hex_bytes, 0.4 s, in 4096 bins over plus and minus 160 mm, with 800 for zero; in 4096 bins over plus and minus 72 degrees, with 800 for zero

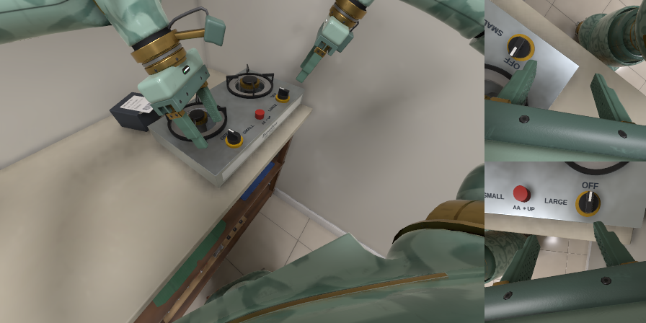R 171 207 471, -35 93 13, 35 0 94, 70. L -67 217 245, 35 93 -10, -26 -1 -97, 70. Base. Camera 406, 0 80 60, 100 0 0

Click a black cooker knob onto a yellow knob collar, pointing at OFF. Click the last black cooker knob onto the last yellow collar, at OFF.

7526EF7078008008005D875DB746C38038027FC5CC800800800
